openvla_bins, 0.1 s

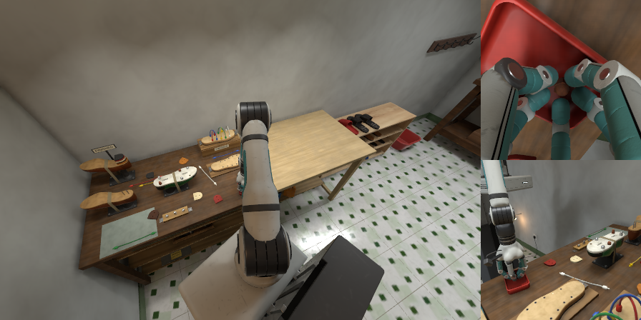R 29 171 1119, 0 66 75, -18 74 -65, 21, tips 0 -18 147, 17 -5 147, 11 15 147, -11 16 147, -17 -6 147. Base. Camera 978, 0 -66 -75

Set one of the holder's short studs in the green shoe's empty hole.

128 120 119 128 128 128 35 128 128 128 128 127 128 128 128 128 128 128 128 128 128 128 128 128 128
